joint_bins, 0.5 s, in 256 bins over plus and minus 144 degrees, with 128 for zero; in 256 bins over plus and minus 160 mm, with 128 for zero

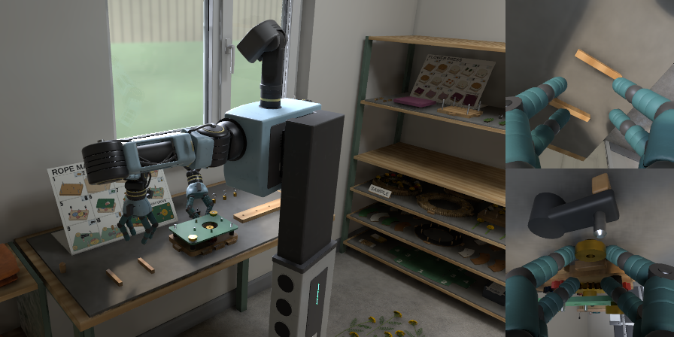R joints 53 21 -75 57 -84 89 -29, 411 -83 36, -55 34 -77, -52 -85 0, 25, tips 18 -20 132, 19 22 132, -19 19 131, -19 -19 131. L joints 98 76 -125 130 -107 68 -103, 337 279 125, 0 0 -100, -94 -34 0, 42, tips 18 29 131, 19 -29 131, -19 -29 131, -19 29 131. Torso joints 762. Base. Camera -686 1075 820, 56 -76 -34, -79 -61 4

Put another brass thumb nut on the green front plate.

128 129 128 129 128 128 129 15 128 141 122 128 110 118 128 109 119 128 146 119 128 128 128 128 128 128 128 97 128 128 128 128 128 128 128 128 128 128 128 128 128 128 128 128
